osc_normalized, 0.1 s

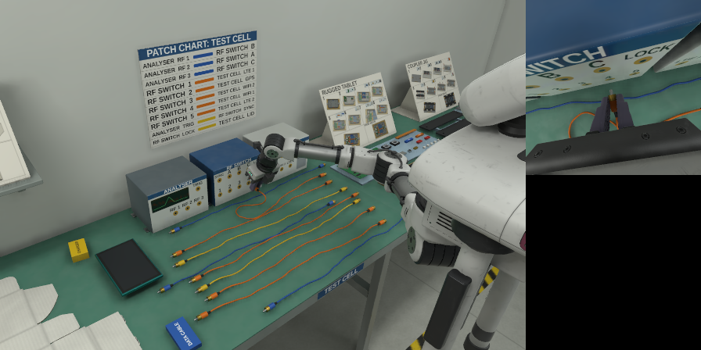R 914 -9 852, 42 1 -91, 2 -100 0, 13. Base. Camera -65 755 1666, 66 -54 -52, -62 -78 2

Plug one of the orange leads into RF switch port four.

[0.040, 0.000, -0.003, 0.000, 0.000, 0.000, 1.00, 0.000, 0.000, 0.000]
